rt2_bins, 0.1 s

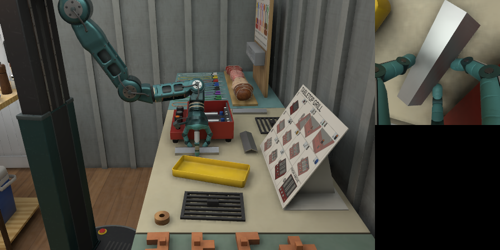R 489 70 15, 0 0 -100, -17 99 0, 58, tips 0 -47 152, 28 16 151, -28 16 151. Base. Camera 718 -1116 627, -20 90 -39, 98 21 -3

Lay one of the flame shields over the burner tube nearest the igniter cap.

0 130 127 140 131 127 124 181 128 128 128 128 128 128 127 128 128 128 128 128
